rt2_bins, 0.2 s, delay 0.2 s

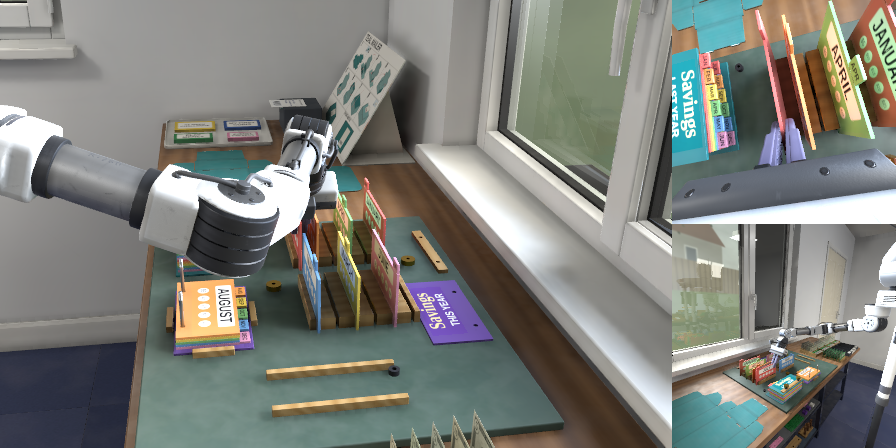R 705 342 91, 0 50 -87, 100 -1 0, 6. Base. Camera 540 -859 627, 17 90 -40, 98 -18 2

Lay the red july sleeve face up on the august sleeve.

0 128 128 137 128 128 128 254 128 128 128
